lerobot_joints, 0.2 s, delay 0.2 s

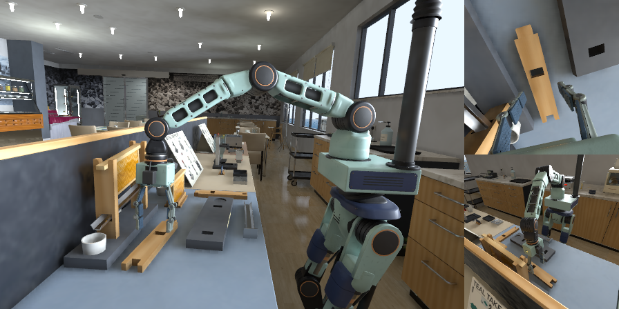R joints -12 68 9 56 -4 55 114, 662 209 69, 0 9 -100, -99 11 1, 80. Torso joints 430. Base. Camera 427 911 408, 2 -99 -17, -100 -3 4
{"j1.pos": -12.1, "j2.pos": 67.8, "j3.pos": 9.0, "j4.pos": 55.7, "j5.pos": -4.2, "j6.pos": 55.2, "j7.pos": 114.1, "grip.pos": 58, "t1.pos": 430.3, "forward.pos": 0.0, "left.pos": 0.0, "turn_left.pos": 0.0}

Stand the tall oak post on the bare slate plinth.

{"j1.pos": -12.2, "j2.pos": 68.0, "j3.pos": 8.9, "j4.pos": 55.9, "j5.pos": -4.3, "j6.pos": 54.6, "j7.pos": 114.1, "grip.pos": 58, "t1.pos": 430.2, "forward.pos": 0.0, "left.pos": 0.0, "turn_left.pos": 0.0}
